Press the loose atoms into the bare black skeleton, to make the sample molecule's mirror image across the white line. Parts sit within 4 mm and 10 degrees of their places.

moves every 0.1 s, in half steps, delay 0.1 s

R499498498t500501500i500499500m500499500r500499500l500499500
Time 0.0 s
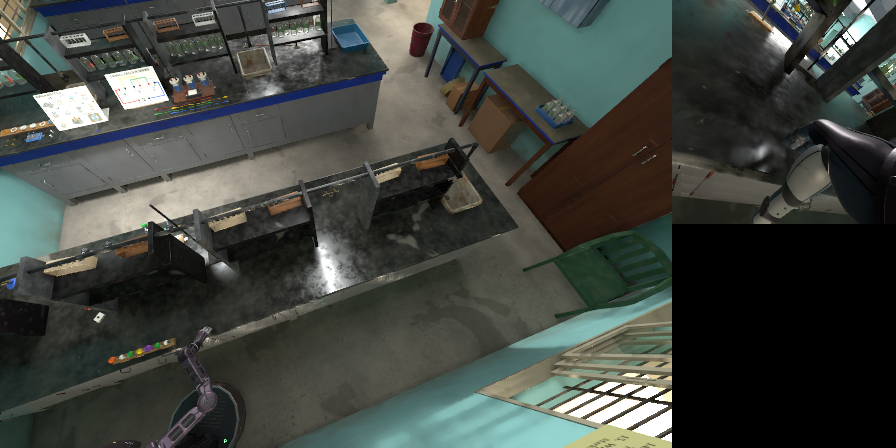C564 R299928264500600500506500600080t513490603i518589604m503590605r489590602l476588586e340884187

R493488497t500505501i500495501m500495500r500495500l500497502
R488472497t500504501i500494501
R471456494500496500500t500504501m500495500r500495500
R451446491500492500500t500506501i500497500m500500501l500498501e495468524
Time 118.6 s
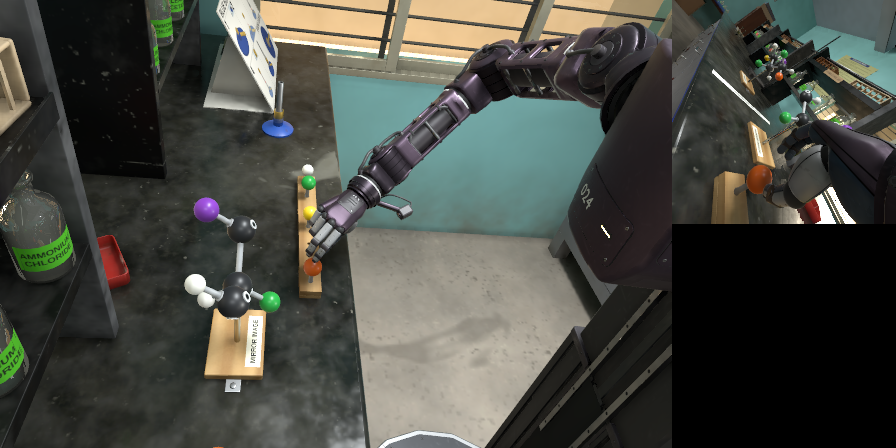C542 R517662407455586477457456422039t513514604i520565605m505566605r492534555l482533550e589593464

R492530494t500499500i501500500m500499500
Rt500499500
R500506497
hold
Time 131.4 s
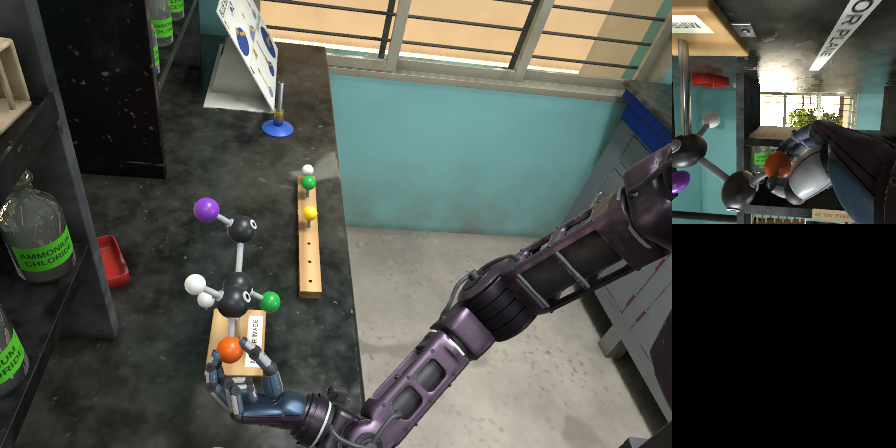C542 R488643341448438558415542468024t513522604i520560606m505558605r492536547l482535543e576629360

R498502499t502515496i498487497m500491497
R500502497t502515496
R500502497t501511497i498491498m500494498
Rt500504499i499497499m500498499
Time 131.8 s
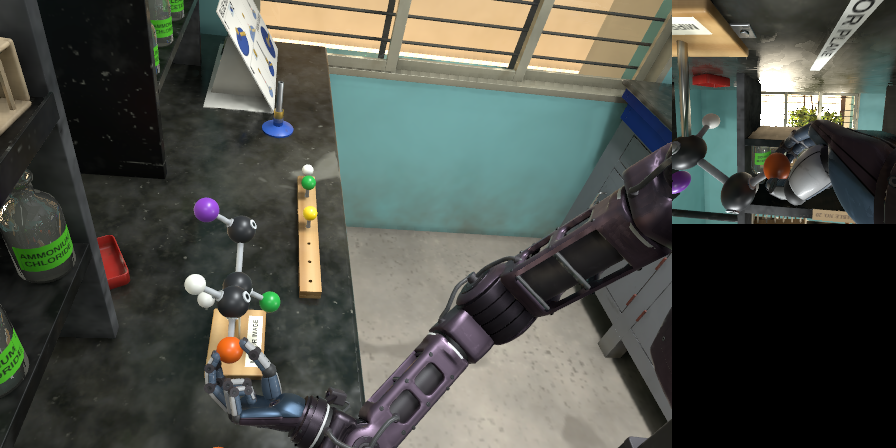C542 R488644341449438559414541469025t513520604i520559605m505557605r492536547l482535543e576629358

Rt500500499i500502500m500502500
R501500496t500498500i501504500m500504500
Rt500497500i500505500m500505500
Ri500504500
R501500496t500494500i500505500m500506500r500500501l500500501
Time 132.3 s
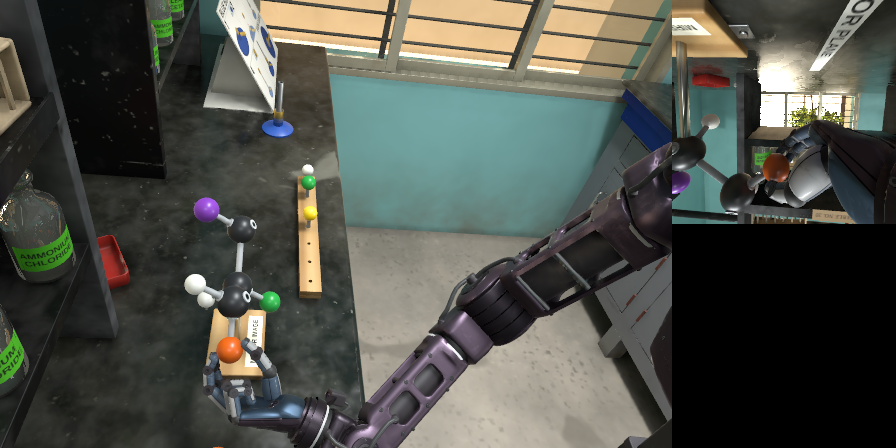C542 R488644340449438559414541469031t513517604i521563605m505561605r492536547l482535543e575629358

R509502489495500496500i500503500r500499503l500499503
R516506480486498492500
R525502474474498487500t500499500r500499505l501499505
R530494475465498483500l500500503
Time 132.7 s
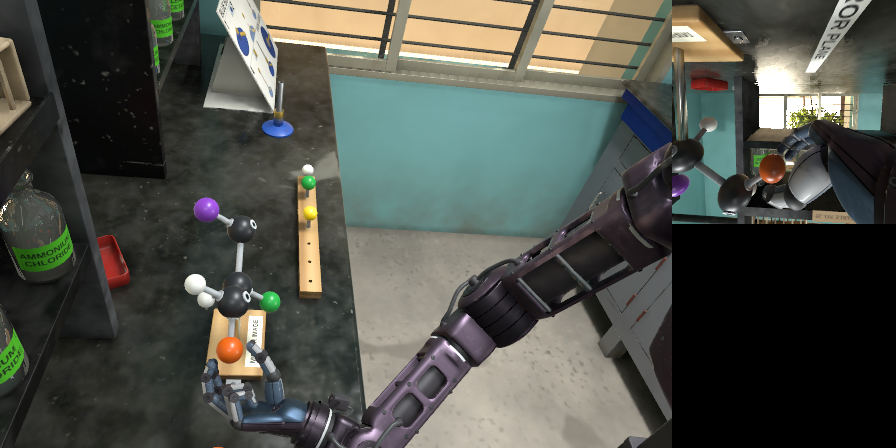C542 R489645339447441561416542467042t512512604i520567605m505566605r492535549l482534545e577630357

R533486478456496478500
R535482479452496477500r500500502l500500501
R536480483450496476500l500500501
R534478486449496475500r500500502
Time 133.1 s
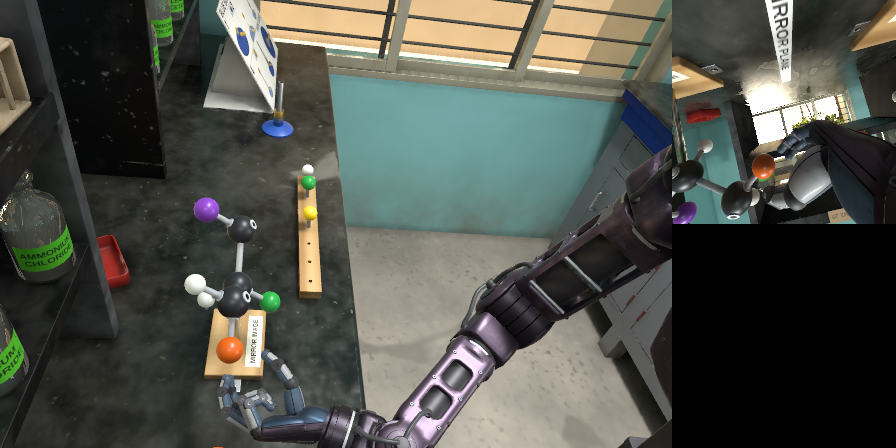C542 R495644335439468573422542453042t512512604i520567605m505567605r492534553l482534548e585632359

R532476492449496475500l500500501
R531476496450498476500l501499501
R530476501451498474500
R529476502451496474500e525502504
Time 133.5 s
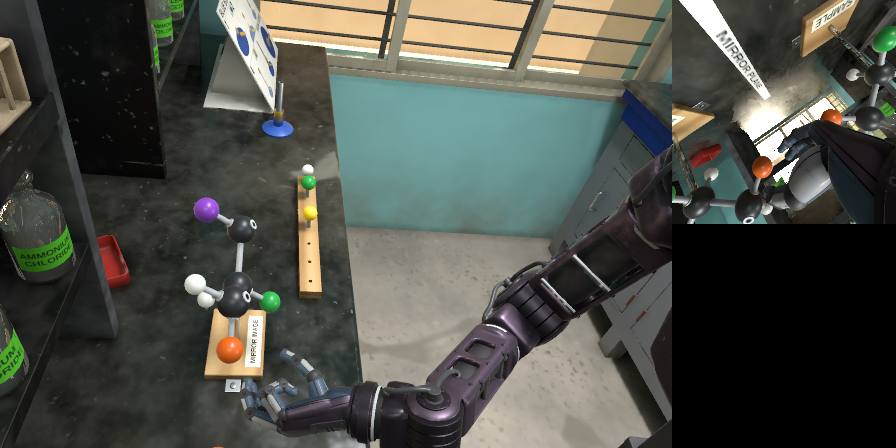C542 R502640333435506576431536437042t512512604i520567605m505567605r492534555l482533549e591633362

R528478504449496475500e527504498
R528478507449498475500e521502506
R526478513449498475500
R523480516450496476500
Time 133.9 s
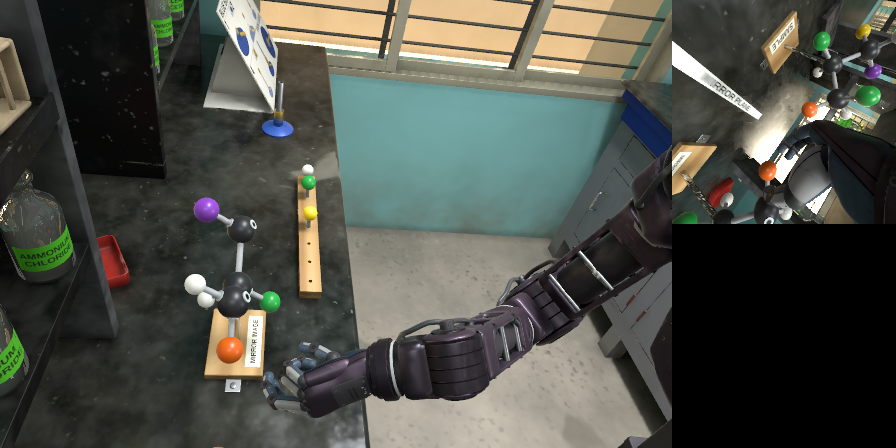C542 R508637334437542565438523425042t512512604i520567605m505567605r492534555l482533550e596634363

R522484520449496475500
R523484523449496475500e497482556
R520484526450496473500e497474569
R519486530450496473500e499460588
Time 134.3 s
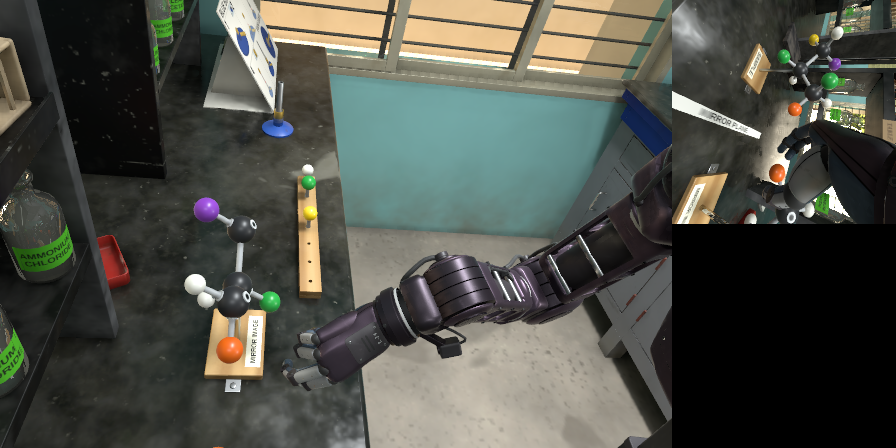C542 R513635338446572544442506419042t512512604i520567605m505567605r492534555l482533550e596631371

R517490536449498475500e508444603
R517494544449496475500e517432610
R516496554448496472500e528432596
R514500562450496473500
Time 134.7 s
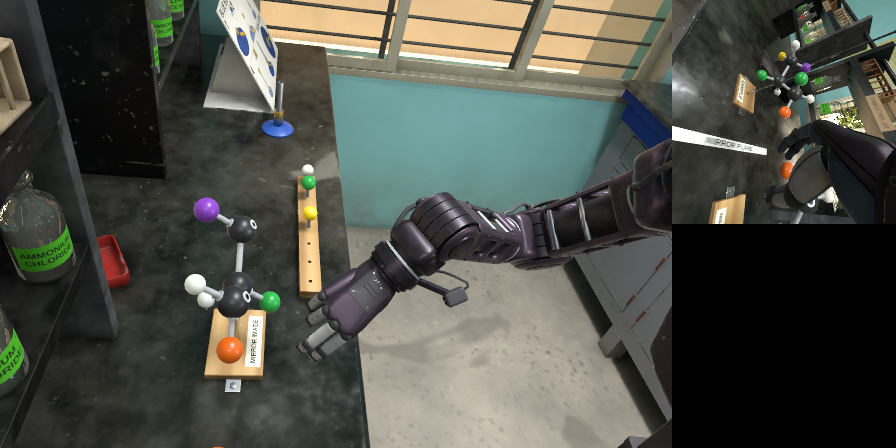C542 R517633344459590514444488418042t512512604i520567605m505567605r492534555l482533550e597622390

R511508580459498481500
R507518595473500489500
R501530602487500494500e532468530
R493538599e517484514
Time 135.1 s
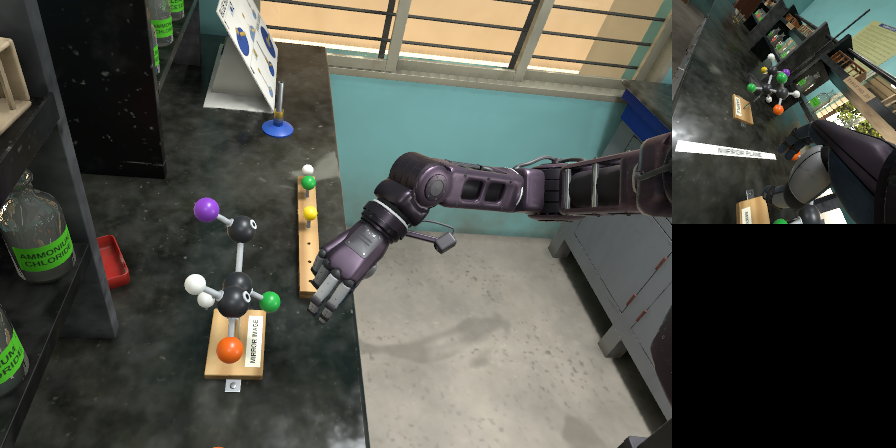C542 R519634359472595488443473423042t512512604i520567605m505567605r492534555l482533550e605611403

R488542583
R488544564
R489538540
R492530519
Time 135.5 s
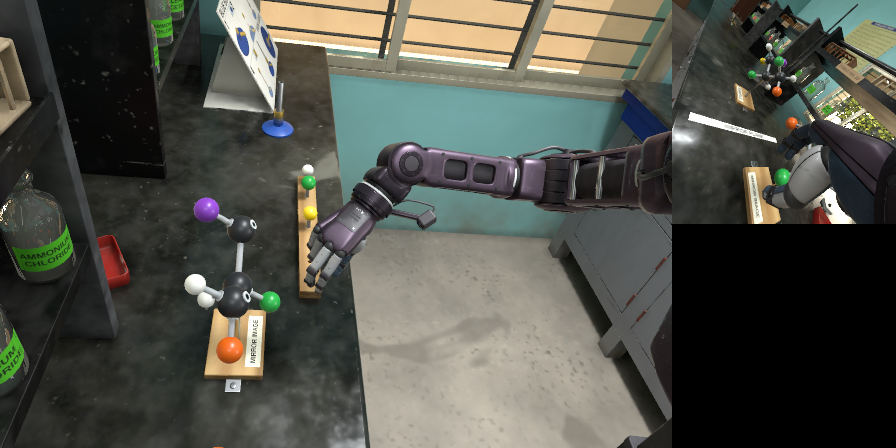C542 R518642376473595485443472423042t512512604i520567605m505567605r492534555l482533550e607609404

R496516505
R498506499
hold
hold
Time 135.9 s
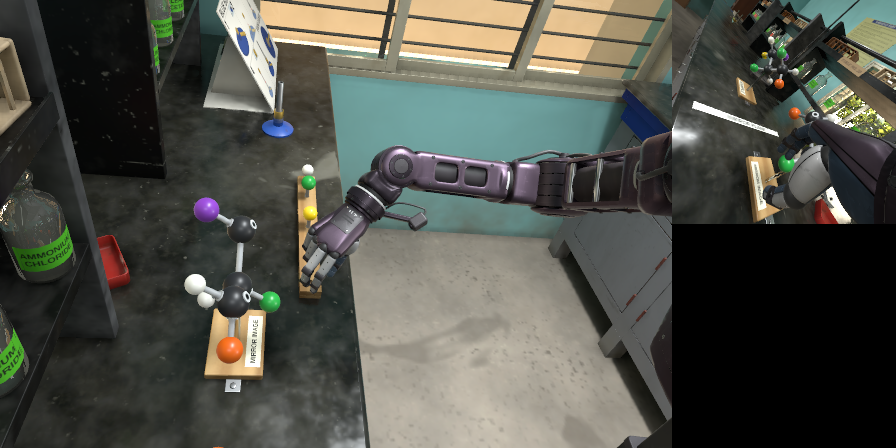C542 R517646379473595486443472423042t512512604i520567605m505567605r492534555l482533550e606610403

B500498500
B501491500
B502481500
B503470500
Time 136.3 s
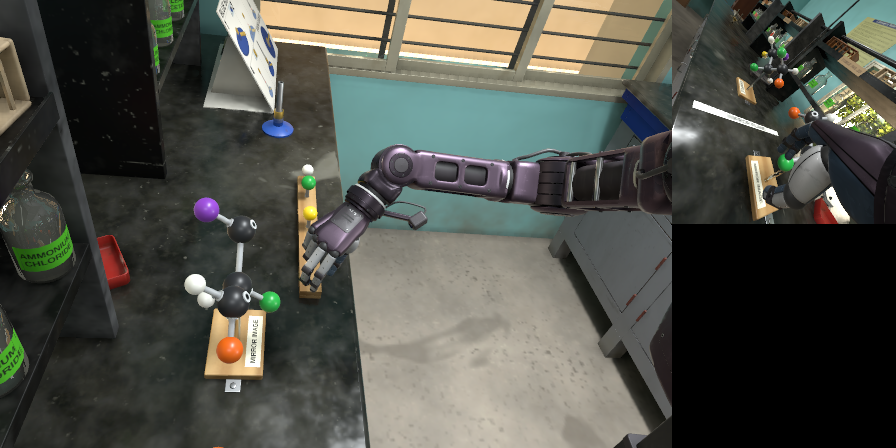C542 R517646380473595486442472423042t512512604i520567605m505567605r492534555l482533550e606610404

B504460500
B505452499
B505447499
B505444499
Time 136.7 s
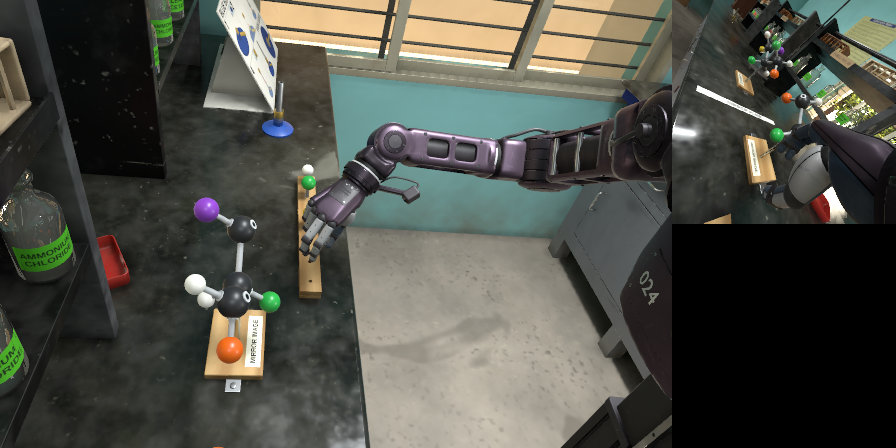C542 R516646398473595486442472423042t512512604i520567605m505567605r492534555l482533550e605610420

B505442500
B506443500
B506444500
B505448499
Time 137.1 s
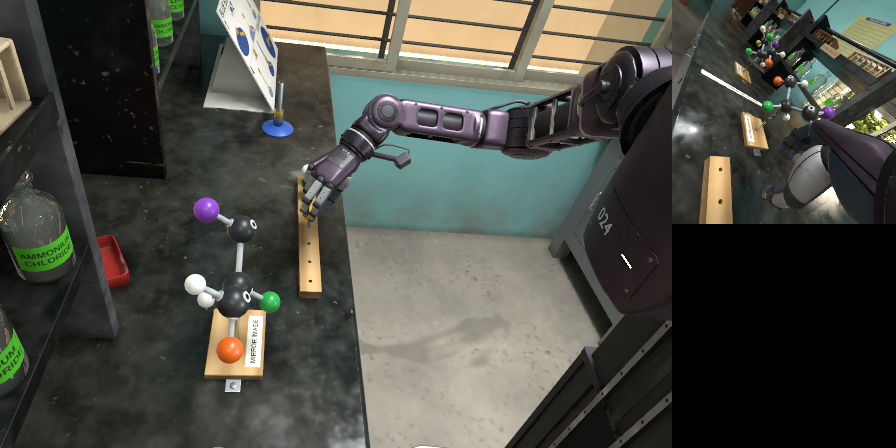C542 R515646422473595486442472423042t512512604i520567605m505567605r492534555l482533550e604610443

B504454499
B503462500
B503472500
B502482500
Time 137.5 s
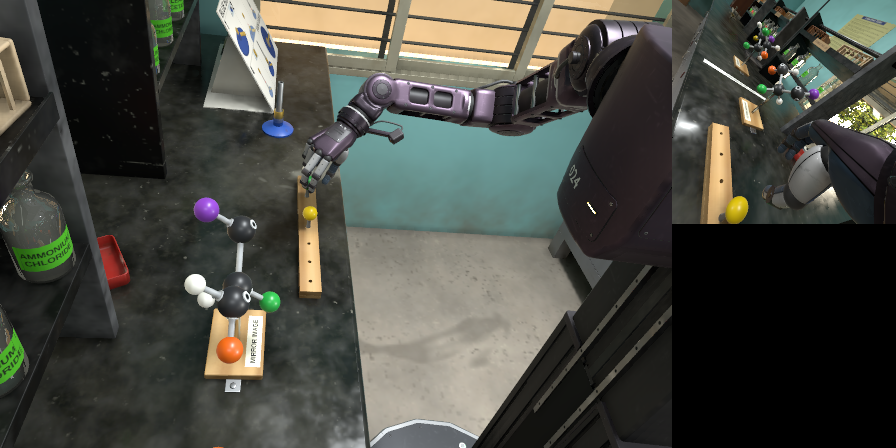C542 R514647440473595486442472423042t512512604i520567605m505567605r492534555l482533550e603610462

B501492500
hold
hold
hold
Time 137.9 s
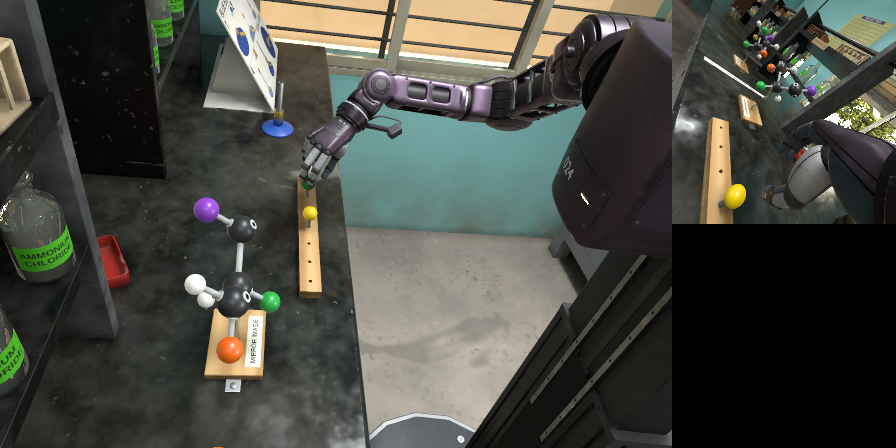C542 R513646443473595486442472423042t512512604i520567605m505567605r492534555l482533550e603610467

hold
hold
hold
hold
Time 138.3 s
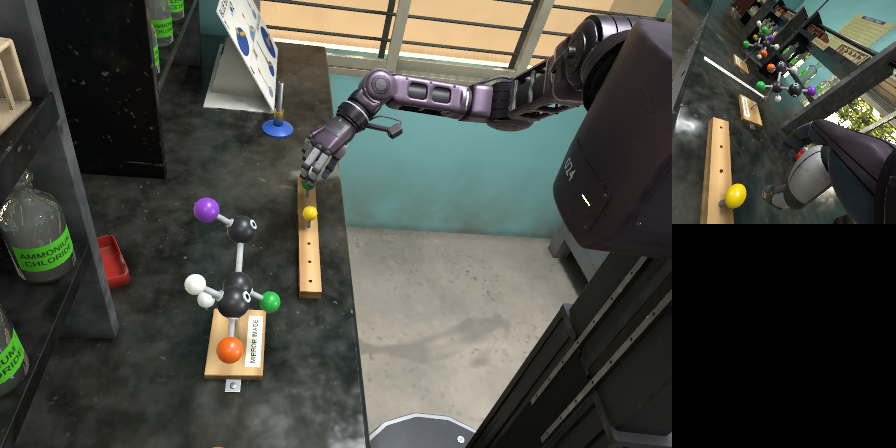C542 R514647443473595486442472423042t512512604i520567605m505567605r492534555l482533550e603610467

hold
R503512500
R503526502
R503536505
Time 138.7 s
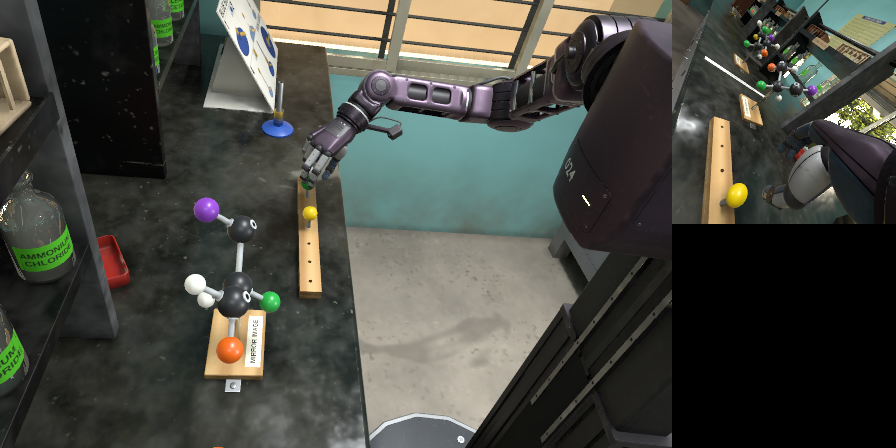C542 R514648443473595486442472423042t512512604i520567605m505567605r492534555l482533550e603610467

R502536504
R503532502
R502524501
R502514501
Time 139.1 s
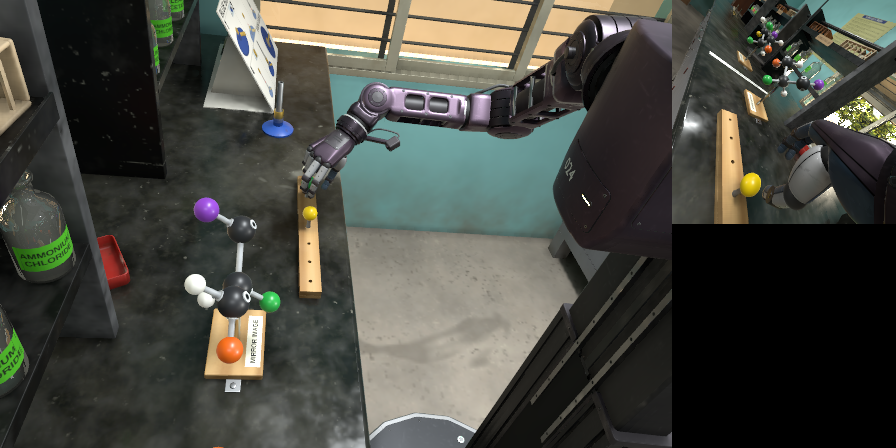C542 R514654444473595486442472423042t512512604i520567605m505567605r492534555l482533550e603613464

hold
hold
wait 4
R497518495t500502500i500499500m500499500
R493538492t501507500i499496500m500496499r500500499l500500499
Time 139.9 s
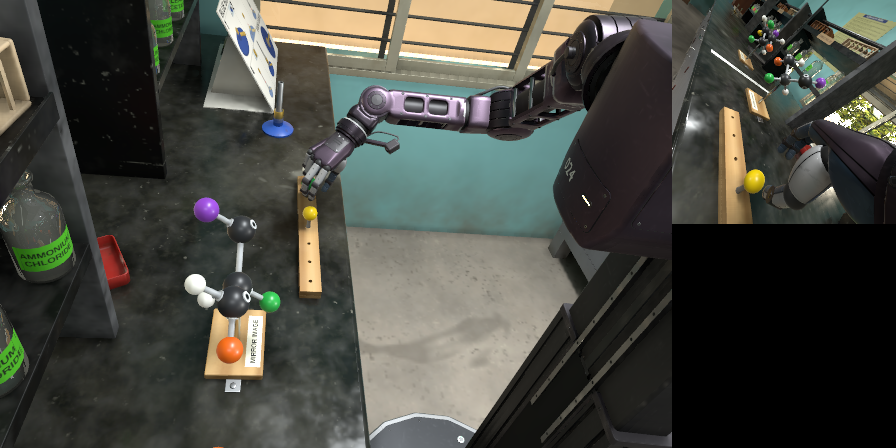C542 R514656445473595486442472423042t512512604i520567605m505567605r492534555l482533550e603613464

R492550491t500502500i500499500m500499500r500499500l500500501
R491548493t500507499i499496499m500496499r500500499l500500499
R492540494t500501500i500498500m500499500r500500501l500500501
R497528495t500507499i500496499m500496499r500500499l500500499
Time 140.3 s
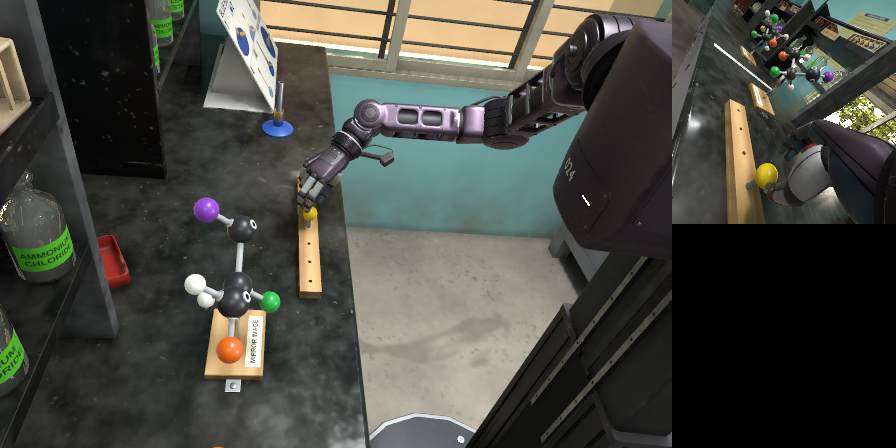C542 R513664444473595486442472423035t513516604i520564605m505564605r492534555l482533550e600617460

R498514496t500501500i500499500m500499500r500500501l500500501
Rt500497501m500500501
Ri500501501
Rt500502501i500497501m500496501
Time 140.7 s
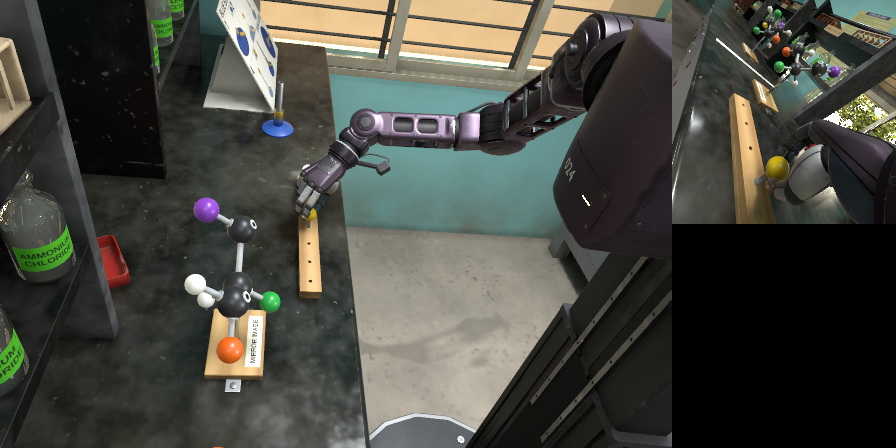C542 R512668443473595486442472423029t513520604i520562605m505562605r492534555l482533550e599618458

Rt500505500m500495500
Rt500506500i500495500m500494500
Rt500505500i500494500m500494500
Rt499500500i500494500m500499500
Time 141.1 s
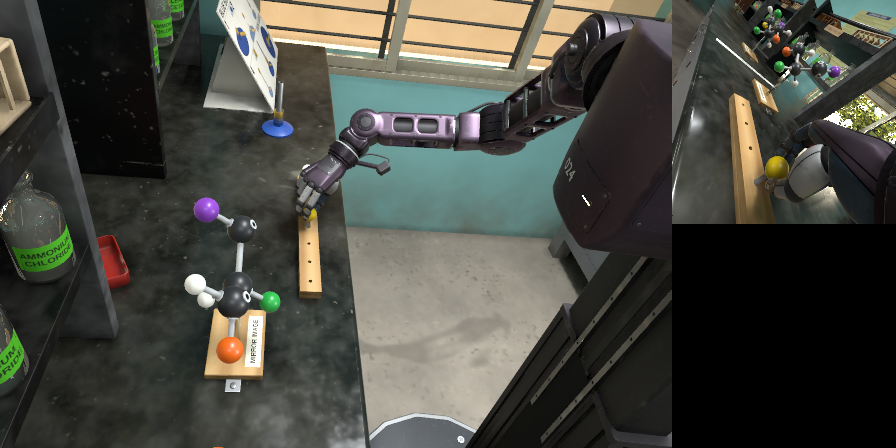C542 R512668443473595486442472423025t513521605i520559606m505558606r492534556l482533550e599618458

Rt500504499i500498499m500498499
Rt501510497i500497498m500496498r500500498l500500498
Rt502517495i499495498m500494497
Rt501514496r500500497l501500498
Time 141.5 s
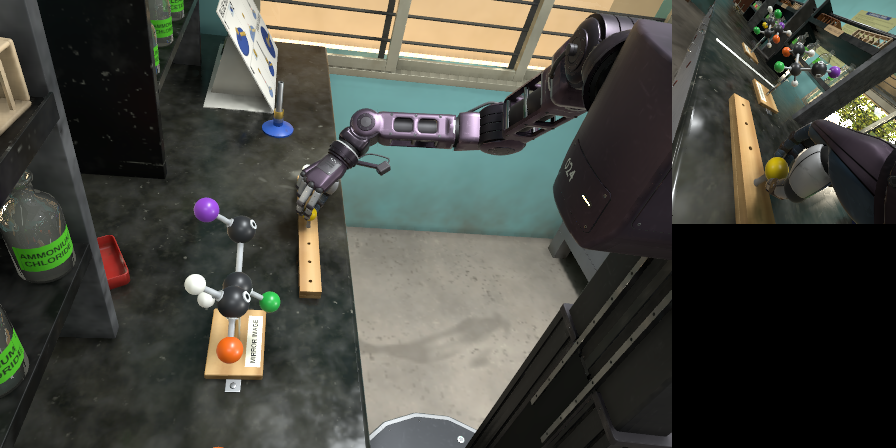C542 R512668443473595486442472423023t513521605i520557605m505556605r492534555l482533550e599618458

R500488497i499493499m500493498l501500498
R500476497i499492498m500493498r500500498
R500468500t501513497r500500498l500500498
R498468499r500500498l500500498
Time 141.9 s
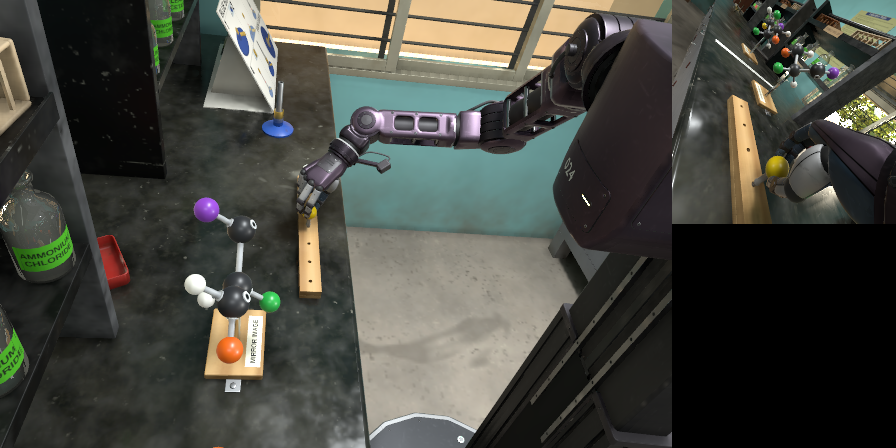C542 R512666443473595486442472423021t513523604i520557605m505556605r492534552l483533547e599618459

R498478499t501514496r500500498
Rr500500498l500501498
Rt502515495r500500498
Rt502515496m500493497r500501498l500501498
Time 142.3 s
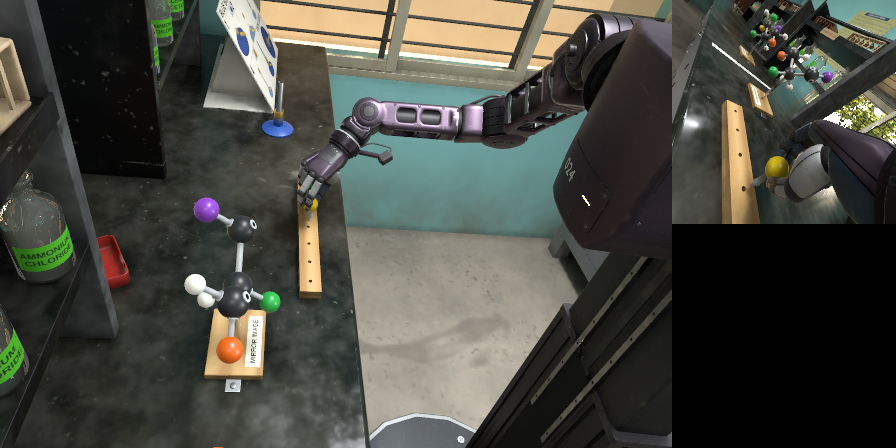C542 R512662443473595486442472423021t513522604i520557605m505556605r492534550l482533545e600616461

hold
R500492497498500499500
R501478496495502496500
R504468495487504490500t501515496r499501499l500501499
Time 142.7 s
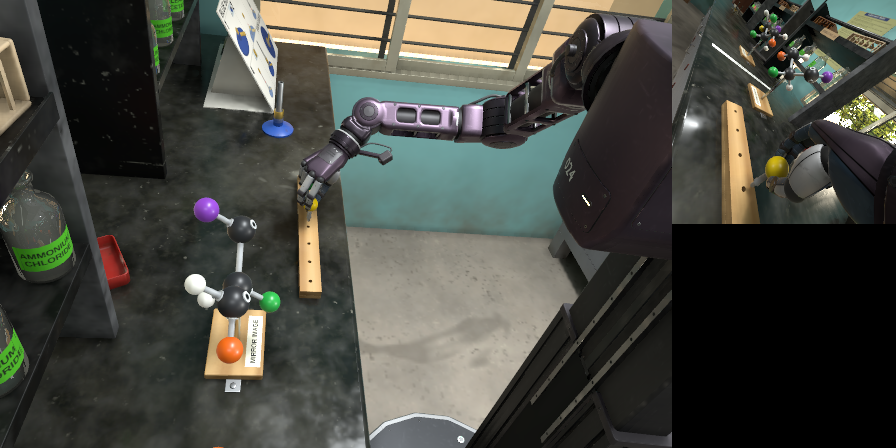C542 R512662443473595486442472423021t513522604i520557605m505556605r492534548l482534544e600616461

R506468492478508483500
R505470491469512478500
R501474488463514473500
R501478486460516471500
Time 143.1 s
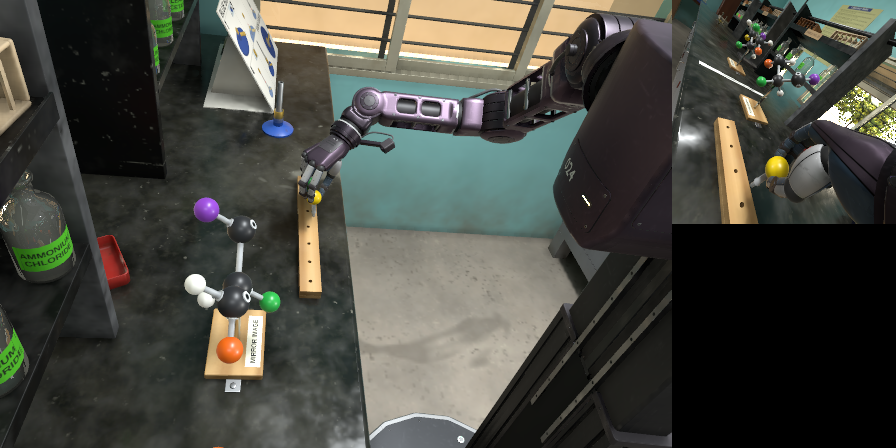C542 R513656442482595474435468431021t513522604i520557605m505556605r491535547l482535543e599614463

R498482483458516469500
R496486482458516469500
R495490483460514471500
R492492484464514471500
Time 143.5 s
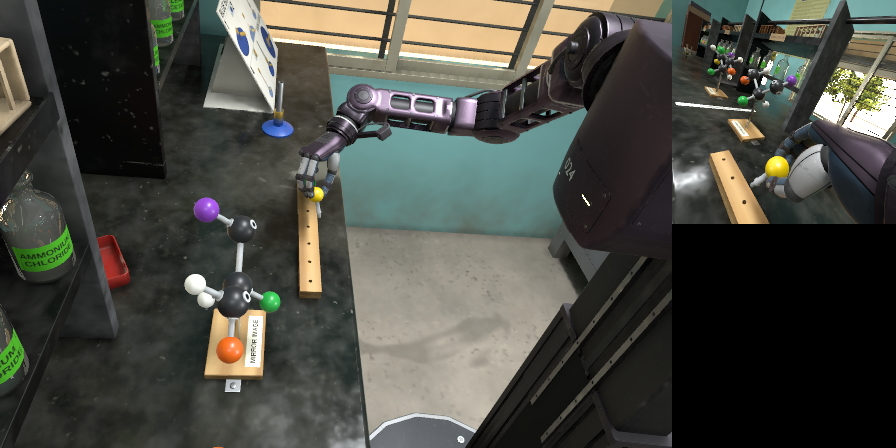C542 R513652438496586449422466448021t513522604i520557605m505556605r491535547l482535543e596615462

R492494484469512475500
R493496487473510479500
R494498488480508487500
R496498492486506492500
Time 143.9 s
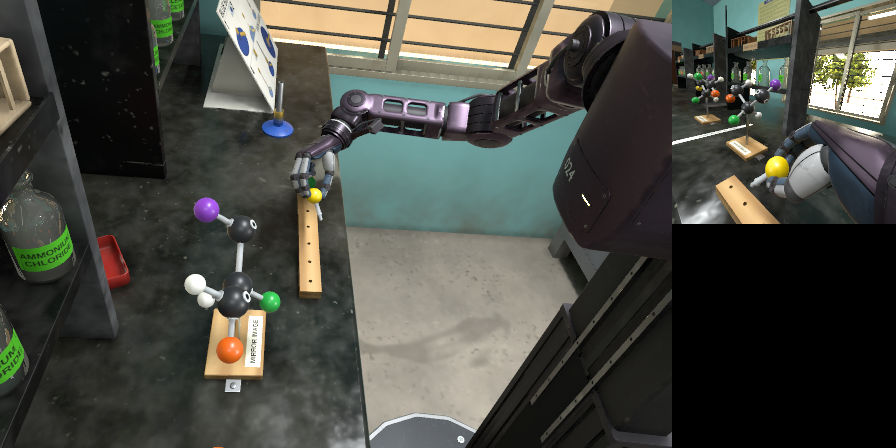C542 R512650435504574432413470461021t513522604i520557605m505556605r491535547l482535543e593616460

hold
hold
hold
R500500497
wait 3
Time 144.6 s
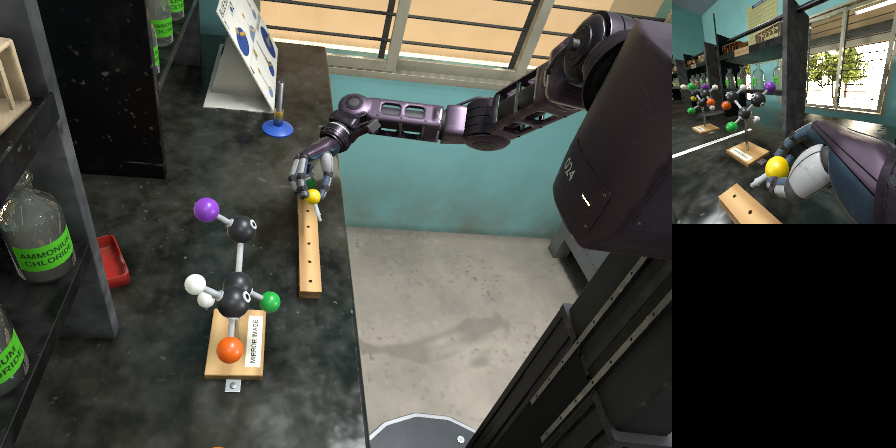C542 R512650434506567426410471467021t513522604i520557605m505556605r491535547l482535543e592617459

R499500494492502494500
R495500491484506488500
R488500486476510481500
R485500483470512476500
R482500478463514473500
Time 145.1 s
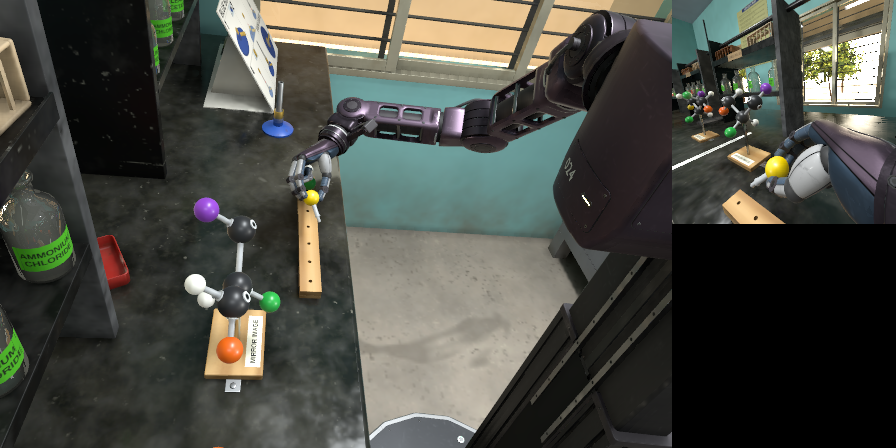C542 R511650433508560420407475472021t513522604i520557605m505556605r491535547l482535543e590618458

R479502475460514471500
R474502475458516469500
R473504473461516469500
R470506471459516468500
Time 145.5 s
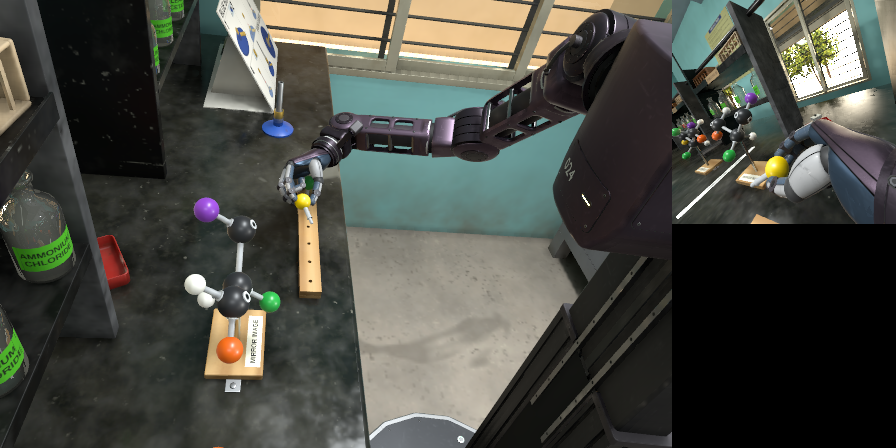C542 R507649428509535407402488486021t513522604i520557605m505556605r491535547l482535543e585620453

R468506470458516469500
R465506470458516469500
R462506467458518469500
R460504463459518468500
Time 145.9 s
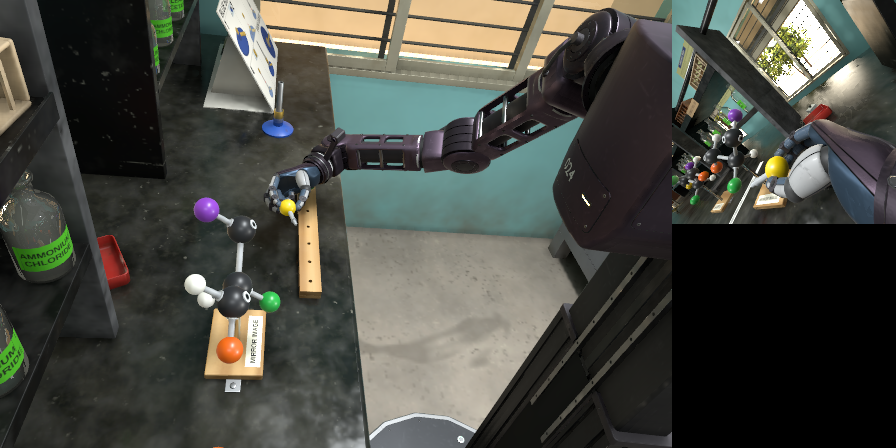C542 R500650423503505400400508498021t513522604i520557605m505556605r491535547l482535543e580623446

R461504462461516469500
R458502459460516471500
R458502459461516472500
R461498459467512477500t500515496m500494498r500501499
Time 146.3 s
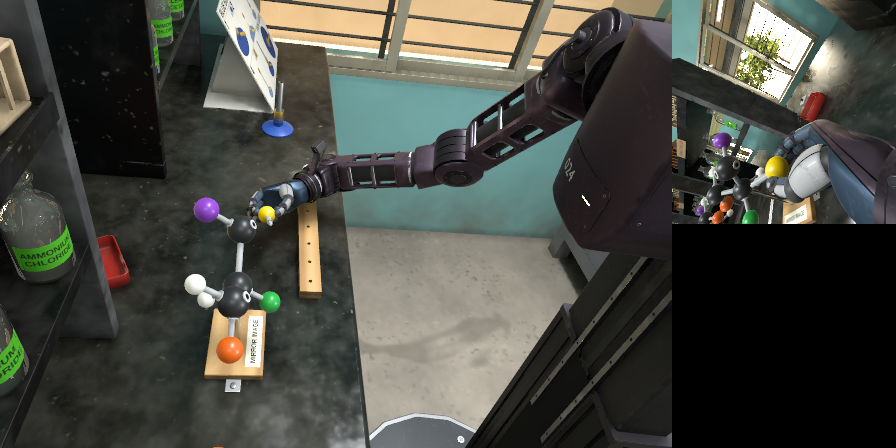C542 R491650416490478403404529503021t513522604i520557605m505556605r491535547l482535543e576625438

R470492461476510481500
R480488464486506489500
R491488470e507504495
R496490482e503500502
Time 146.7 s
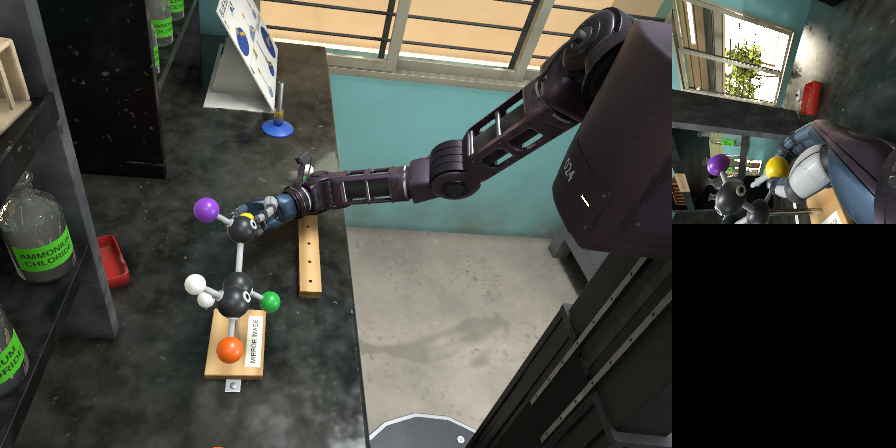C542 R485648409480463409409542503021t512522604i520557605m505556605r491536547l482535543e574627432

hold
hold
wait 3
Rt502515496i498492498
R501500498
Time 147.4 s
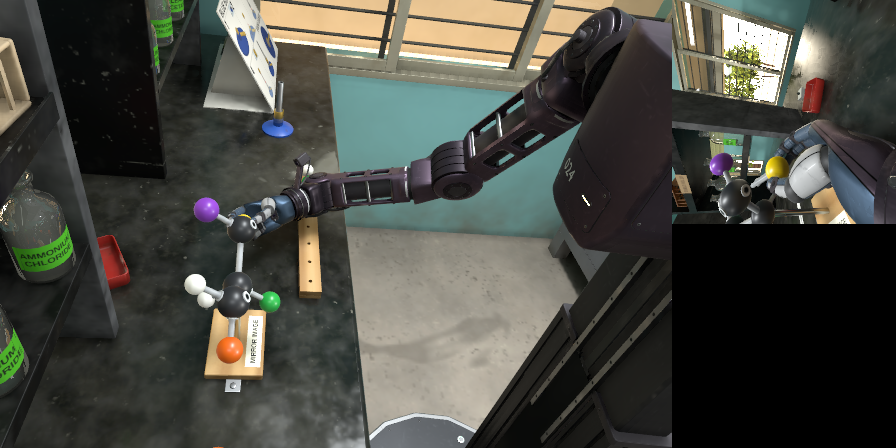C542 R484647406479462410409542503021t512522604i520557605m505556605r491536547l482535543e574627432

hold
hold
hold
R501496493t502517495i499491498m500493498
